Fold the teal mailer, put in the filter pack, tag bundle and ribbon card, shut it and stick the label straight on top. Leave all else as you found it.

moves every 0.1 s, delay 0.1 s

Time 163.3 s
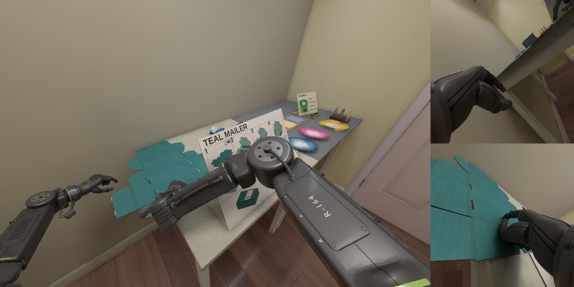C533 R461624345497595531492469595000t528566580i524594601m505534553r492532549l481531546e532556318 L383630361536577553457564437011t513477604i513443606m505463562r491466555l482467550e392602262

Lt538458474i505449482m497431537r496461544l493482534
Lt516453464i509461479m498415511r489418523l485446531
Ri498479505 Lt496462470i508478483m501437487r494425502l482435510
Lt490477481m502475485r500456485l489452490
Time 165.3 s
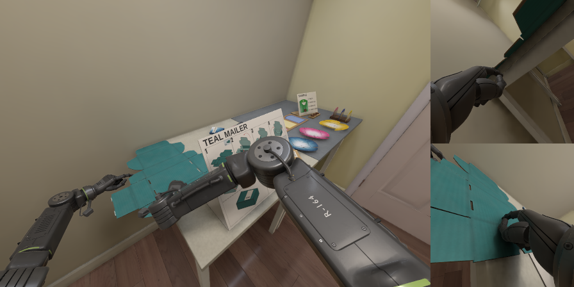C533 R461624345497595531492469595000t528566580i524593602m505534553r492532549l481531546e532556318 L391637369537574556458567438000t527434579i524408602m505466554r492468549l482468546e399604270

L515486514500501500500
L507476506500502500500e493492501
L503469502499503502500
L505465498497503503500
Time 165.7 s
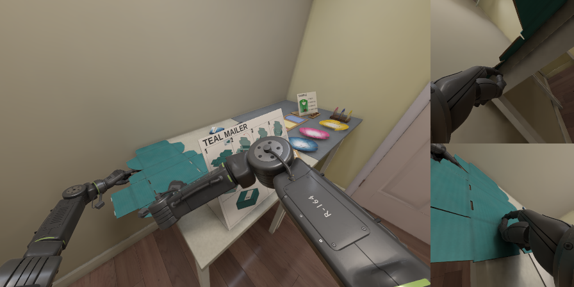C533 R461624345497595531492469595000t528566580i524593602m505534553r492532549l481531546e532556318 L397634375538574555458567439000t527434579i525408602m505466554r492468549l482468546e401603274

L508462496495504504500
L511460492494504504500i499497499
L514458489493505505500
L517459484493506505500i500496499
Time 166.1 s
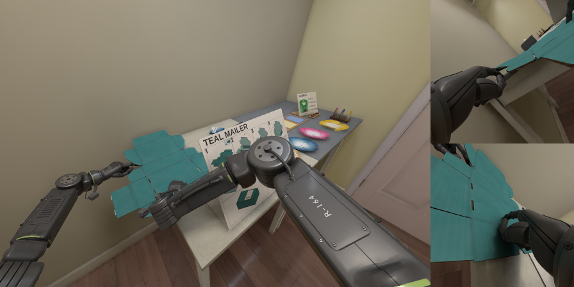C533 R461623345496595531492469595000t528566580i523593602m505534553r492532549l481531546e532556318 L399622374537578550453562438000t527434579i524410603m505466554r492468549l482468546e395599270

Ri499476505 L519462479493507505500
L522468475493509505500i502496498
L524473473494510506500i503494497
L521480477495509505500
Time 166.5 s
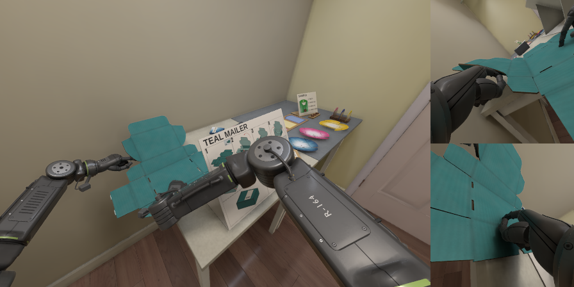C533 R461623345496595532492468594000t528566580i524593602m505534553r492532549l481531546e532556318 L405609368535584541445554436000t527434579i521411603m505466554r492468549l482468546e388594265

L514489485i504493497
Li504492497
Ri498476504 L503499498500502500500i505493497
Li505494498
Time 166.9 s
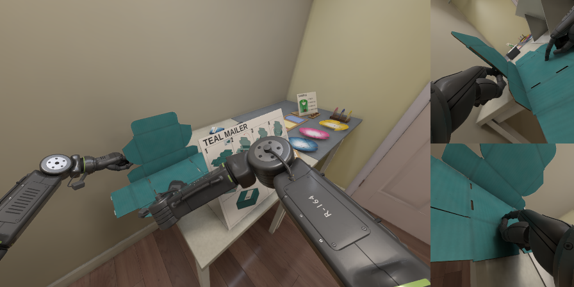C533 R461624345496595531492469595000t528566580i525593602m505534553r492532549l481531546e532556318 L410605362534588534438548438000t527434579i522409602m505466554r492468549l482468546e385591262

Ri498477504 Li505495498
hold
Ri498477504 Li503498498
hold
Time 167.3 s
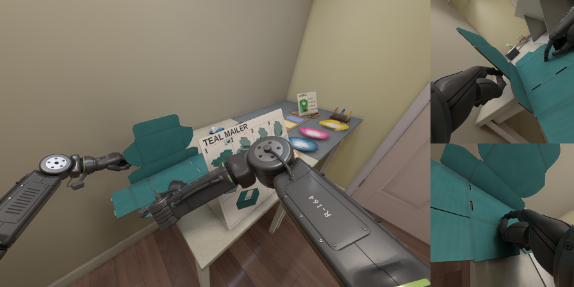C533 R461624345497595531492469595000t528566580i525592602m505534553r492532549l481531546e532556318 L410605361534588534437548439000t527434579i525406601m505466554r492468549l482468546e385591262

L504502500500502500500i502498499
L513508499499506502500
L523515497497509504500i502498499e506502508
Ri497478504 L529522493495508506500i502499500e504502506
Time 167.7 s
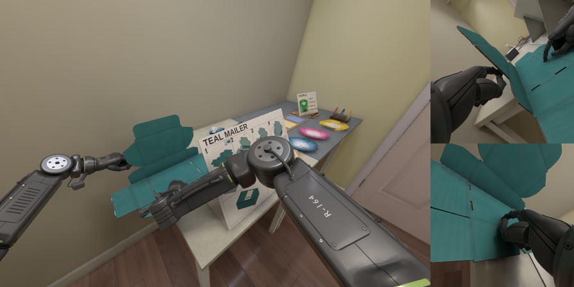C533 R461624345497595531492469595000t528566580i525592602m505534553r492532549l481531546e532556318 L411605361535588533436548440000t527434579i525405601m505466554r492468549l482468546e386591263

L528524489493505509500
L525523482491502511500
L521520480491501512500
L514513485i501503501
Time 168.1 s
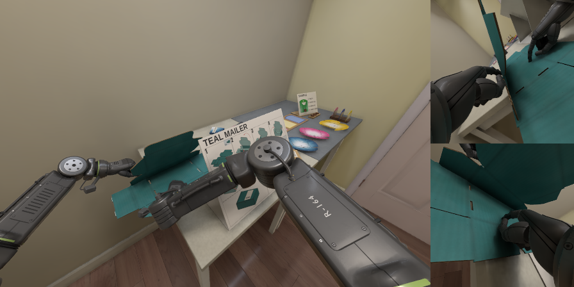C533 R461624345497595531492469595000t528566580i524592602m505534553r492532549l481531546e532556318 L421614357528593523428536441000t527434579i526402600m505466554r492468549l482468546e385591262

L507507492i500504502
Lt501502502i502506502
Lt501503502
L503505499499501502500t501503503i504508503
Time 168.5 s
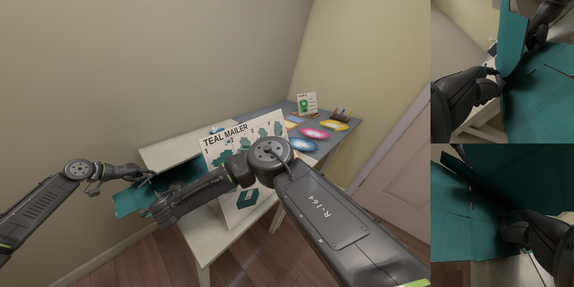C533 R461624345497595531492469595000t528566580i524592602m505534553r492532549l481531546e532556318 L423615354524595520427531439000t527433578i521400599m505466554r492468549l482468546e385591261

hold
Li506510504
Lt500502502i507511504
Li507512504
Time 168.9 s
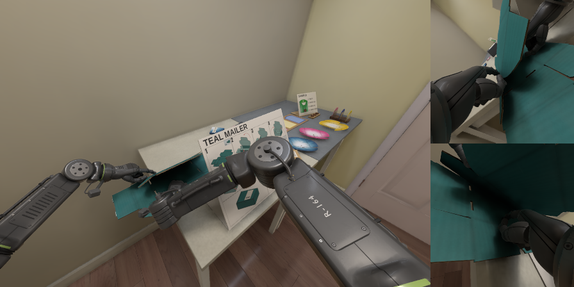C533 R461624345497595531492469595000t528566580i524592602m505534553r492532549l481531546e532556318 L423615354524595520427531439000t528434579i521401599m505466554r492468549l482468546e385591261

Ri498478505 Lt499502502i507513504
Li507514505
Li508515505
Li508515505
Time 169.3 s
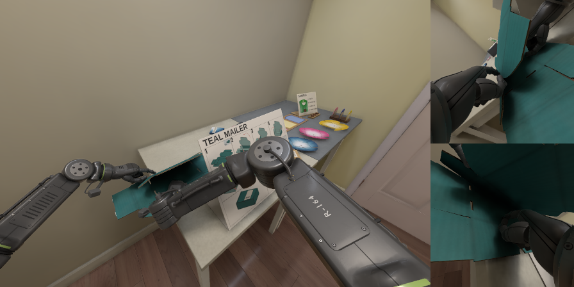C533 R461624345497595531492469595000t528566580i524592602m505534553r492532549l481531546e532556318 L423615354524595520427531439000t528435580i521402599m505466554r492468549l482468546e384591261

Ri498478504 Li508516505
L499503503
L490495517498502503500t498500501i508517506
L479488529497501504500i508518506
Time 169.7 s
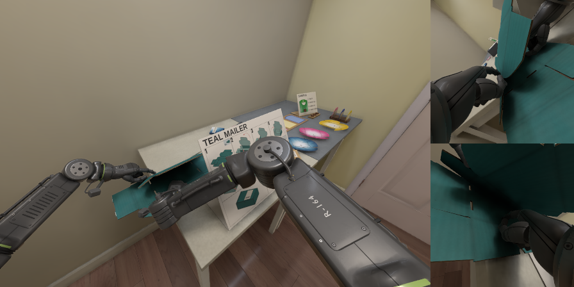C533 R461624345497595531492469595000t528566580i525592602m505534553r492532549l481531546e532556318 L422614356524595519427531439000t529435579i525405600m505466554r492468549l482468546e385591263

Ri497479504 L463490526495498507500i505518505
L453499513492494510500i503516503
L450504495489491513500t496503504i501513503
L455504484488489514500i500506501
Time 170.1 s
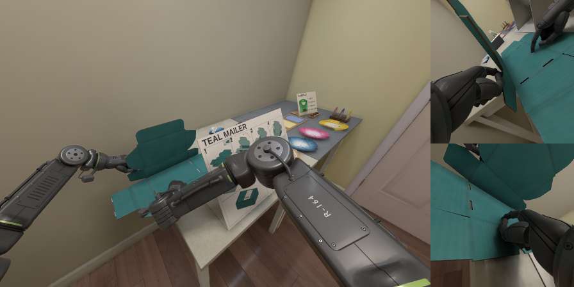C533 R460624345496595531492469595000t528566580i525592602m505534553r492532549l481531546e531556318 L410611361517598514428522434000t527431576i528419605m505466554r492468549l482468546e387587269

L471499478488487513500t499503504i498496500
L489493474490484510500t502500500i497489497
L507490472492482507500i497488497
L518490472496480504500i499490497
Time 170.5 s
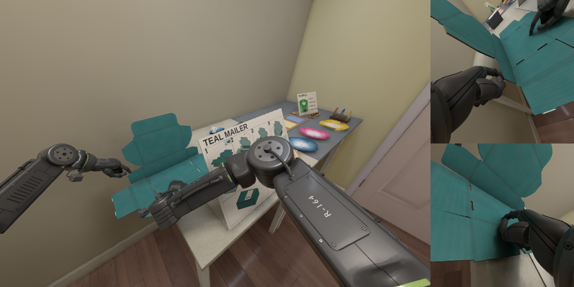C533 R461624345497595531492469595000t528566580i524592602m505534553r492532549l481531546e532556318 L401611353502600502438503422000t527435581i526415604m505466554r492468549l482468546e383582264

L526493475501480500500i498494498e485489471
L530496479507481496500t500500499i498495498
L534499485510482494500i499496498
L536499493511482494500
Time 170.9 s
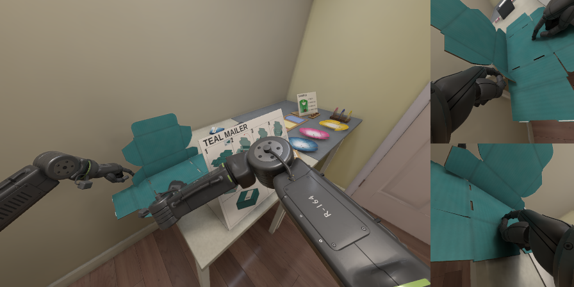C533 R461624345497595531492469595000t528566580i524592602m505534553r492532549l481531546e532556318 L411609345501600506461506408000t527435579i522407602m505466554r492468549l482468546e377578252

L538499503507481496500
L537498512504479498500i502498500
L534499521502478499500i502499500
L529501527501477499500i502499500
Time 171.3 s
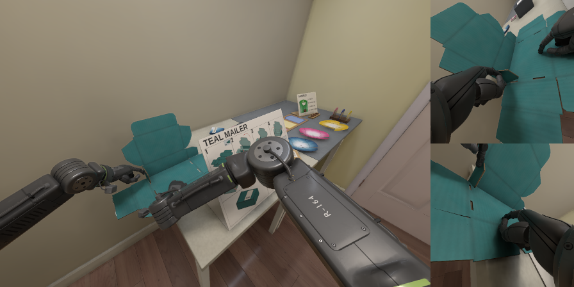C533 R461624345497595531492469595000t528566580i524592602m505534553r492532549l481531546e532556318 L421609347502599513480513403000t527435579i523406602m505466554r492468549l482468546e378581254

Ri498480504 L522504529500477500500i502499499
L515507527500478500500i502499499e524513535
L508506519500485500500e516505524
Li501500500
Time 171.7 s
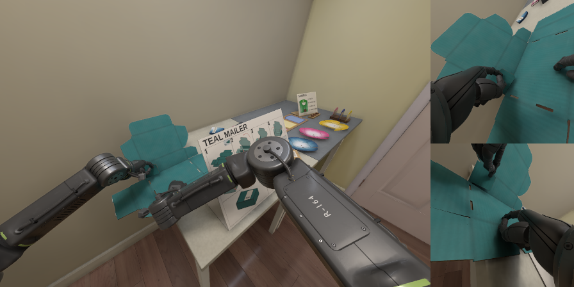C533 R460624345497595531492469595000t528566580i524592602m505534553r492532549l481531546e532556318 L428610356499599514506514401000t527435579i525406601m505466554r492468549l482468546e386588266

hold
hold
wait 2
Li499501500
Ri497480505 L500499498500501501500
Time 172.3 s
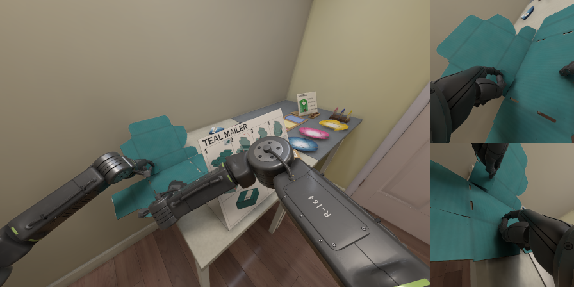C533 R460624345497595531492469595000t528566580i524592602m505534553r492532549l481531546e532556318 L428611358499599514510514402000t527435579i525407601m505466554r492468549l482468546e387588269

L497497490500507501500i499501501
L493494480500514500500
L487493473500519500500
L482494470500521500500
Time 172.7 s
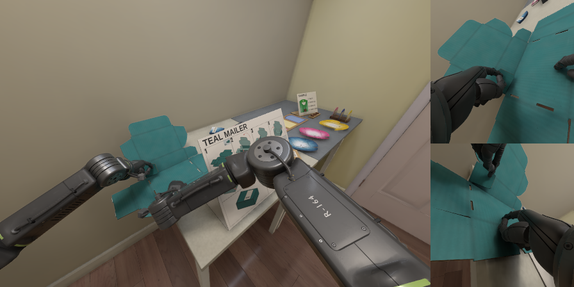C533 R460624345496595531492469595000t528566580i524593602m505534553r492532549l481531546e532556318 L427609354500599514501514401000t527435579i524408602m505466554r492468549l482468546e385587266

L474498472499521500500
Ri498480504 L471500476499520500500
L477500485
L488500493500507500500
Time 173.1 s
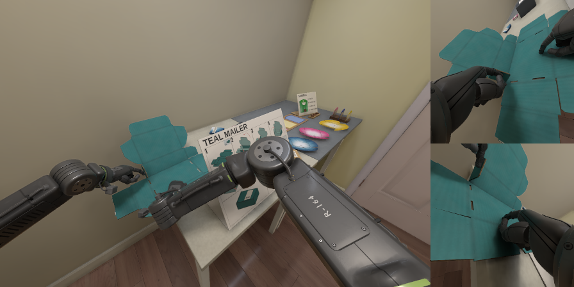C533 R461624345497595531492469595000t528566580i524593602m505534553r492532549l481531546e532556318 L419609345503599514477514404000t527435579i524408602m505466554r492468549l482468546e377580253

Ri498480504
hold
Ri498480504
hold
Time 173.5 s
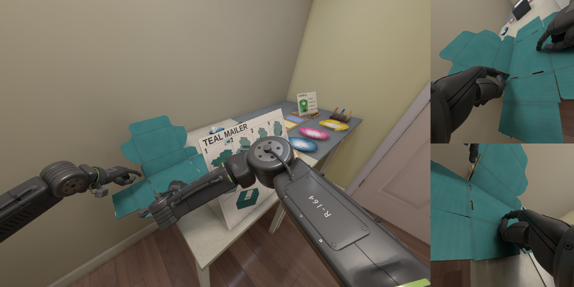C533 R461624345497595531492469595000t528566580i524592602m505534553r492532549l481531546e532556318 L417609344503599514473514405000t527435579i524408602m505466554r492468549l482468546e375578250

hold
hold
L501500500
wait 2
R502488499496498499500 L499498491504503498500
R503468500495495498500 L497496481508507496500
R504451501494489498500 L496493473512510495500
R506441502494484498500i500498501 L497491470513511495500
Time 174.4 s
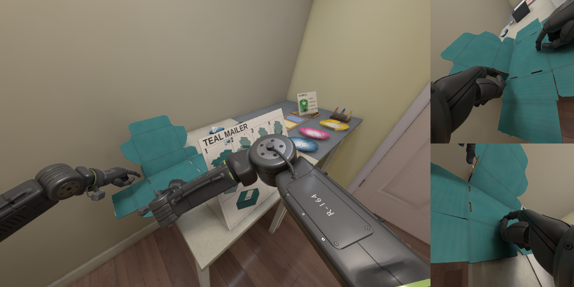C533 R461620344497596529490471595000t528566580i523579605m505534553r492532549l481531546e534553317 L417609341505598517471518406000t527435579i524408602m505466554r492468549l482468546e374575245

R507440504494481499500i502515498 L498492471513511495500
R507440507495480499500i502515497e537467497 L498493474512510495500
R506441508495480499500i501512496e533468494 L498495482508507496500
R505444507495481499500i500506498e528471493
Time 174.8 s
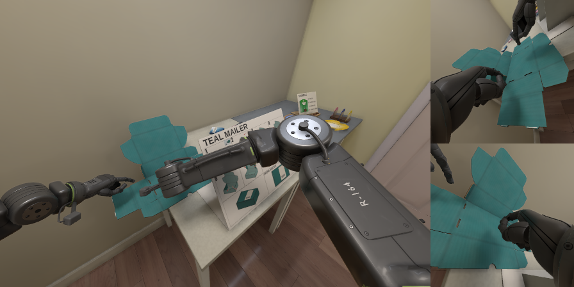C533 R462601346494598521471478593000t528566580i524586604m505534553r492532549l481531546e546542318 L416606333514594531461534414000t527435579i524408602m505466554r492468549l482468546e371563232

R504460504496487499500
R503479502498493500500
L501500499500500500500
hold
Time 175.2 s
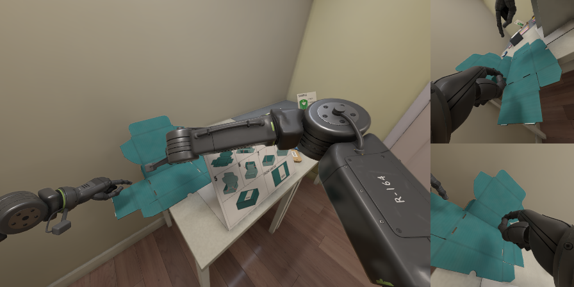C533 R463586348492598516454483587000t528566580i524592602m505534553r492532549l481531546e553534316 L415605330517593534459537417000t527435579i524408602m505466554r492468549l482468546e371560229

L501500499
hold
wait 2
R502501499
hold
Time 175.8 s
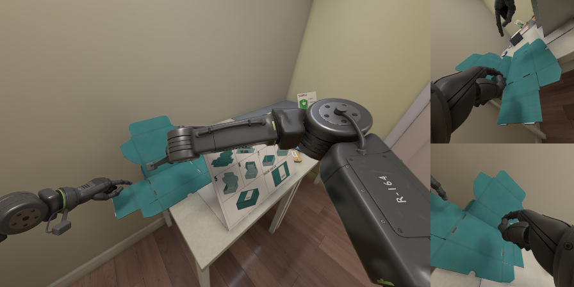C533 R464586348492598515454482587000t528566580i524592602m505534553r492532549l481531546e554534316 L415606330517593534459538417000t527435579i524408602m505466554r492468549l482468546e371560229

hold
hold
R501499499 L501499499
R501496499 L501496499
R501491499e499492500 L501490499e500493501
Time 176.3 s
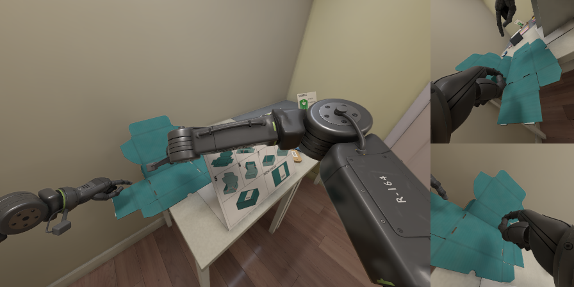C533 R464586348492598515454482587000t528566580i524592602m505534553r492532549l481531546e554535316 L415606330517593534459538417000t527435579i524408602m505466554r492468549l482468546e371560229

R501483499e499484500 L501483499e500486501
R501476499e499477500 L501475499e500478501
R501470499e499473500 L501470499e500475501
R501467499e499472500 L501467499e500473501
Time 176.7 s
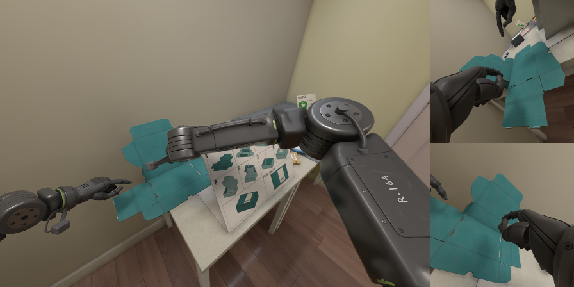C533 R464586348492598515454482587000t528566580i524592602m505534553r492532549l481531546e554535316 L415605330517593534459537417000t527435579i524408602m505466554r492468549l482468546e371561228

R501469499e499472500 L501469499e500474501
R501472499e499474500 L501472499e500475501
R501473499e499474500 L502473499e500476501
R501474499e499475500 L502474499e500476501
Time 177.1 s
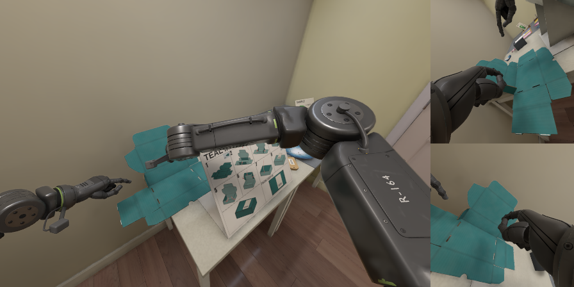C533 R464585348492598516454482587000t528566580i524592602m505534553r492532549l481531546e554535316 L415604330517593534459537417000t527435579i524408602m505466554r492468549l482468546e371560228

R501474499e499475500 L502474499e500476501
R502474499e499476500 L501473499e500476501
R501475499e499476500 L501475499e500477501
R501476499e499477501 L501476499e500477501
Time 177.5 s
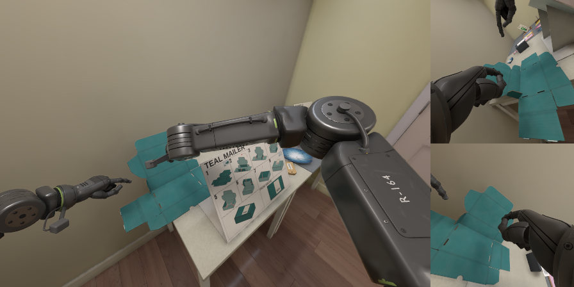C533 R464584348492598516454482587000t528566580i524592602m505534553r492532549l481531546e554533316 L415603330517593534459537417000t527435579i524408602m505466554r492468549l482468546e371559228

R501475499e499476501 L501475500e500476502
R501473499e499474501 L501473500e500474501
R502471499e499472500 L501471499e500473501
R502472499e499473500 L501471499e500474501
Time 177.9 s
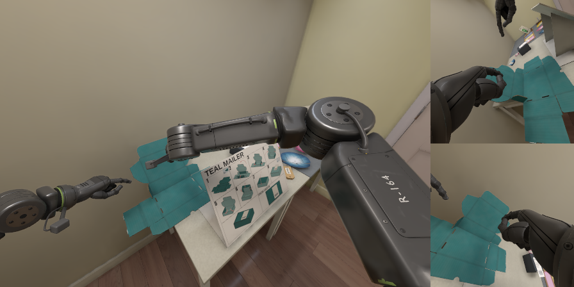C533 R464585348492598515454482587000t528566580i524592602m505534553r492532549l481531546e554535316 L415604330517593534459538417000t527435579i524408602m505466554r492468549l482468546e371561228

R502475499e499475501 L501474498e500475501
R501480499e498478501 L502480499e500478502
R501488499 L502488499e500486502
hold
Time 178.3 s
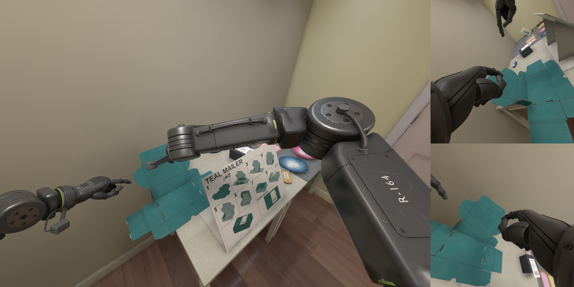C533 R464586348492598515454482587000t528566580i524592602m505534553r492532549l481531546e554535316 L415605330517593534459538417000t527435579i524408602m505466554r492468549l482468546e371560228

hold
hold
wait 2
B500497503
B501488511
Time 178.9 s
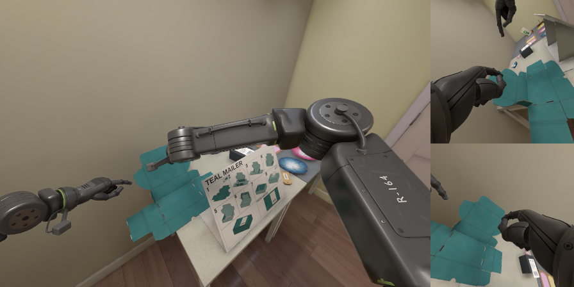C533 R464586348492598515454482587000t528566580i524592602m505534553r492532549l481531546e554534316 L415605330517593534459538417000t527435579i524408602m505466554r492468549l482468546e371560229

B502475522
B503462533
B504452542
B506443550
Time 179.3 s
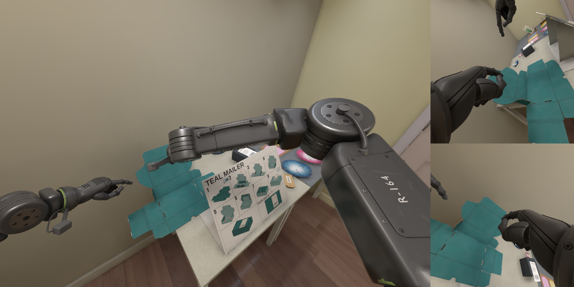C533 R465586348492598516454483587000t528566580i524592602m505534553r492532549l481531546e557534316 L416606330517593534459538417000t527435579i524408602m505466554r492468549l482468546e373560229

B507437556
L500500500 B508433560
B508432562
B508432561
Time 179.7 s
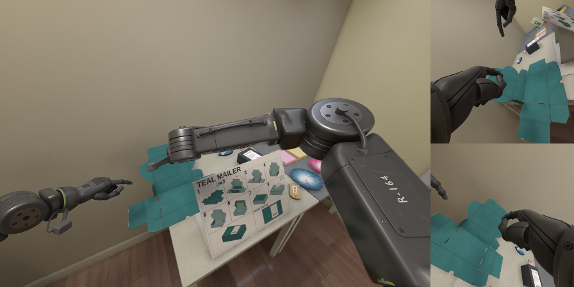C533 R464586348492598516454482587000t528566580i524592602m505534553r492532549l481531546e554534317 L416605330517593534459538417000t527435579i524408602m505466554r492468549l482468546e371560229

B507436557
B507442552
B505450545
B504460536
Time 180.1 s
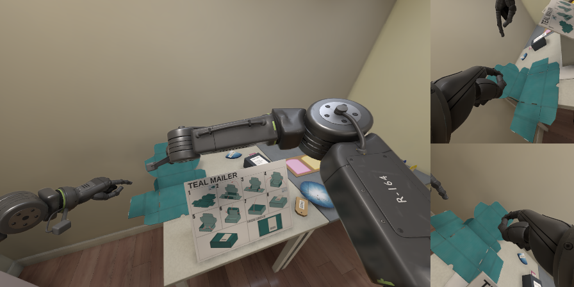C533 R463586348491598516454482587000t528566580i524592602m505534553r492532549l481531546e553534317 L415605330516593534459538417000t527435579i524408602m505466554r492468549l482468546e370560229

B502471525
B501484514
B502493507
B507493509
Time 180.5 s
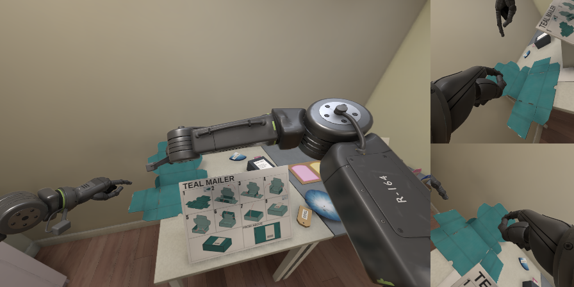C533 R463586347491598515454482587000t528566580i524592602m505534553r492532549l481531546e552534316 L415605330516593534459537417000t527435579i524408602m505466554r492468549l482468546e370560228

B515486518
B523477529
B531469538
B538462546
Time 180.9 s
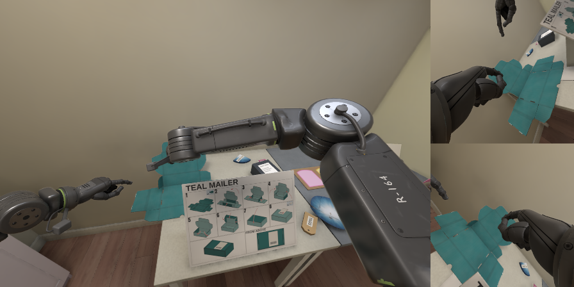C533 R464586348492598516454482587000t528566580i524592602m505534553r492532549l481531546e556534318 L416605331517593534459538417000t527435579i524408602m505466554r492468549l482468546e373560230

B544457553
B547454558
B550453561
B551452562
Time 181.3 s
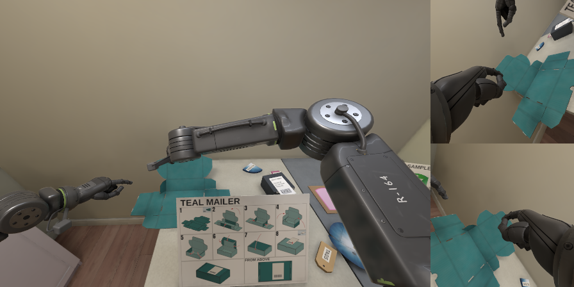C533 R464586348492598515454482587000t528566580i524592602m505534553r492532549l481531546e554534317 L415605331517593534459538417000t527435579i524408602m505466554r492468549l482468546e371560229

B551452562
B549453560
B545456555
B540461549
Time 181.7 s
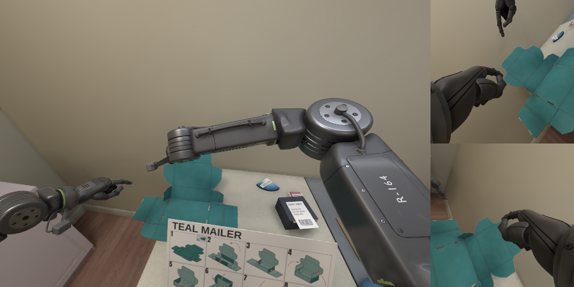C533 R464586348492598515454482587000t528566580i524592602m505534553r492532549l481531546e553534316 L415605330517593534459537417000t527435579i524408602m505466554r492468549l482468546e371560228

B534467542
B527473534
B519481524
B511489514
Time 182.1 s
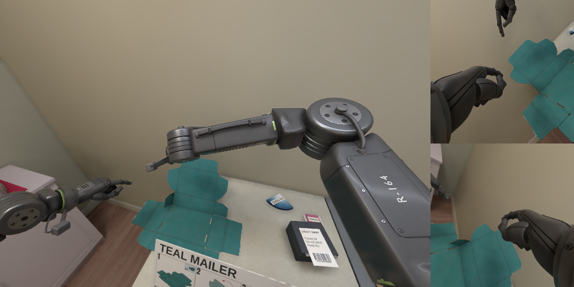C533 R464586347492598515454483587000t528566580i524592602m505534553r492532549l481531546e553534315 L415605330516593534459537417000t527435579i524408602m505466554r492468549l482468546e371559227

hold
hold
hold
hold
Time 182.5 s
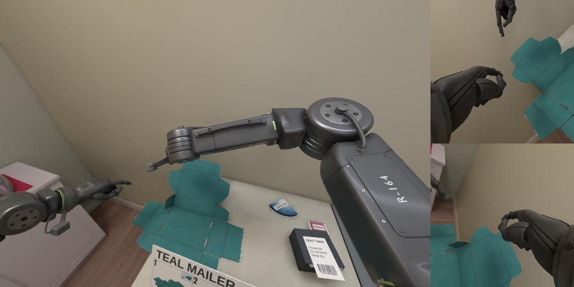C533 R464586347492598516454482587000t528566580i524592602m505534553r492532549l481531546e554534316 L415605330517593534459537417000t527435579i524408602m505466554r492468549l482468546e371559228

hold
hold
hold
hold
